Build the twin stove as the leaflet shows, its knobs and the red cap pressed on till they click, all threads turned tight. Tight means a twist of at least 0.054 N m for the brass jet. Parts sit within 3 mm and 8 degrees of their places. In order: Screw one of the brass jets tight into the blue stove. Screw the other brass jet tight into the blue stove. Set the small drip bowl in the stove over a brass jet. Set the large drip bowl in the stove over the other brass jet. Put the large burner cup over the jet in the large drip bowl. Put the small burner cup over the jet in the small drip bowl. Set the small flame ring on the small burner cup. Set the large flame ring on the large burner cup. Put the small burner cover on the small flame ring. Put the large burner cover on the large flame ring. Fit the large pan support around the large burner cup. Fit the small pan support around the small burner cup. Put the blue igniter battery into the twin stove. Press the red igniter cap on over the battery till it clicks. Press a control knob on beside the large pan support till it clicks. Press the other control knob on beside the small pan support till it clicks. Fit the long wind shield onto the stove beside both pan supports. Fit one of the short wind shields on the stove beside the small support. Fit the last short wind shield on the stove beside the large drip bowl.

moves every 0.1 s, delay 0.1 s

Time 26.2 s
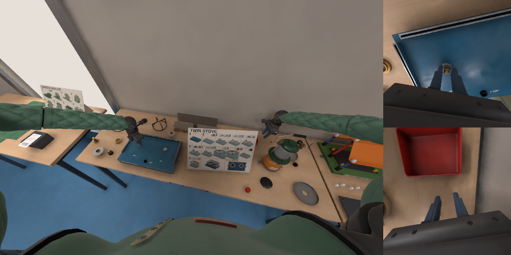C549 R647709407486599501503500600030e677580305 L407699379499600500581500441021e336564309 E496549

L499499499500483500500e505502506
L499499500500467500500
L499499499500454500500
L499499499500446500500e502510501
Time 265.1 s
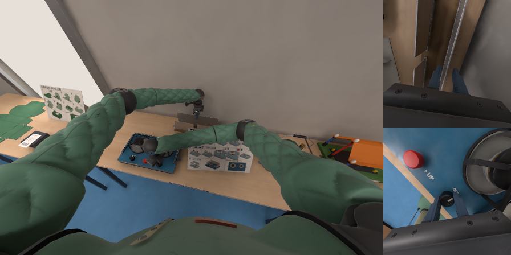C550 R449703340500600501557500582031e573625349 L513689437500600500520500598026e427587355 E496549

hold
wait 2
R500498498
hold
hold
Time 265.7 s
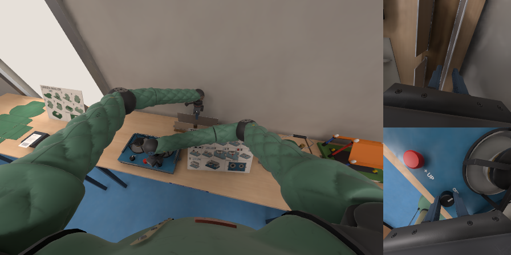C550 R449703340500600501557499582031e573625349 L513689437500600500520500598026e427586355 E496549

R500498498500500500514 L500498498500500500474
hold
hold
hold
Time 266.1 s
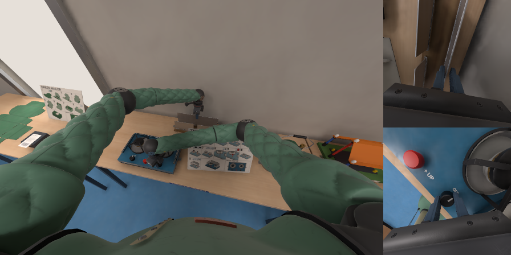C550 R449703340500600501557500582043e573625349 L513689437500600500520500598003e427586355 E496549

hold
hold
L500496499
L500494499
L500487499
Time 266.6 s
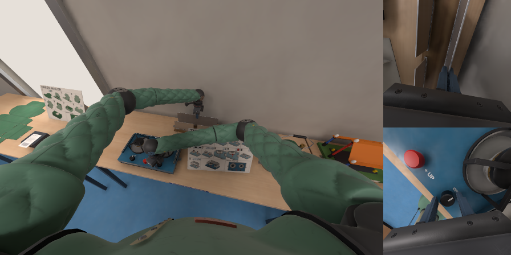C550 R449703340500600501557500582045e573625349 L513689437500600500521500598003e427586355 E496549

R500498499 L500477499
R500496499 L495466497
R500494499 L488456492501498500500e483480502
R500486499 L478448488e472474501
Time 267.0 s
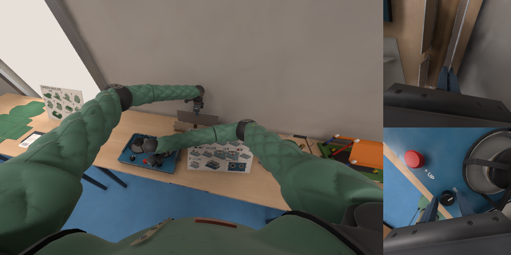C550 R449702340500600501557500582045e572625349 L512680436500600500520500598003e424582356 E496549

R501474500 L471445484e463472497
R506460504 L464448480e458473494
R514450510 L458452477e455476491
R522446515 L453464474e450483485
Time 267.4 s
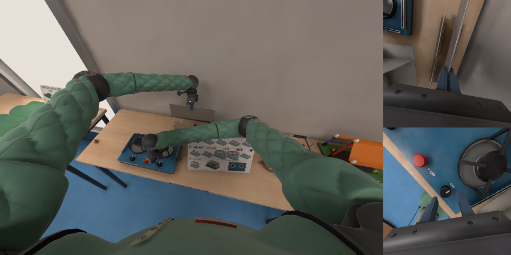C550 R452687342500600501557500582045e577618353 L498657428500600501519499598003e401565353 E496549

R528444520499500500500 L447478471e449490482
R533447523 L443493469e450497479
R536448526 L441504468e451502476
R536451526 L443511469499501500500e455506475
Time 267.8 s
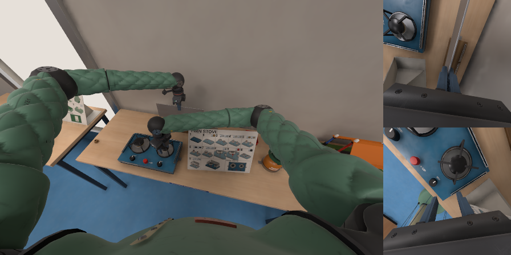C550 R463668351499600500557500582045e587609356 L478653418500600501519499598003e383561346 E496549

R539451527 L442516468e455509472
R539455527 L445517470e460511472
R541455529 L445519470e462510471
R544462531 L449522471e465511471
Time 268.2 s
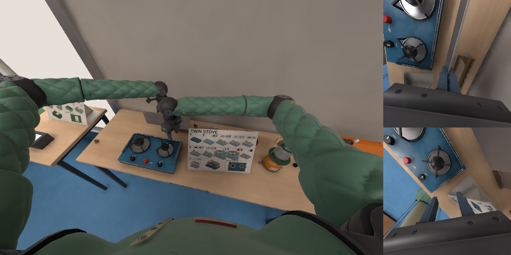C550 R478649362499600500557500582045e603596357 L455660406500600500519500598003e362563333 E496549

R548469534 L454525474e472511475
R549476535 L466523481
R548483534 L482519489
R540489528 L495513495
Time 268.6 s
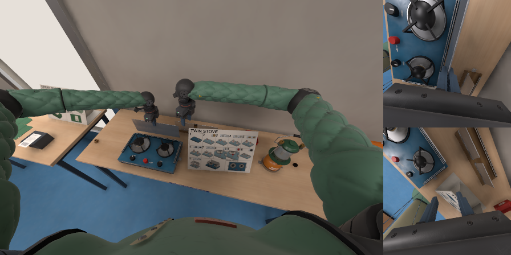C550 R500636379500600500557500582045e624584353 L437671397500600500520500598003e348566321 E496549

R528492519
R515495510 L500499499
hold
hold
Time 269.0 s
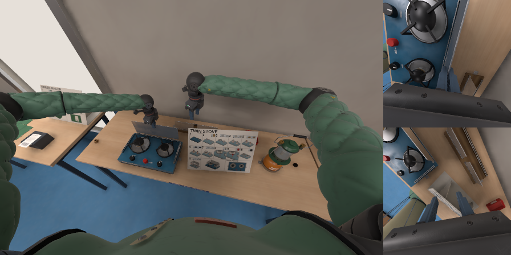C550 R507634384499600500557501582045e628582350 L436673396500600500519500598003e347567320 E496549

hold
hold
hold
R502499499
R503499499 L503497500
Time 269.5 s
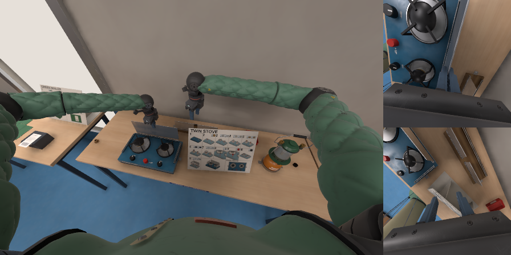C550 R507634384500600500557500582045e629582350 L437673396500600500519500598003e348567320 E496549

hold
L502497499
hold
hold
hold
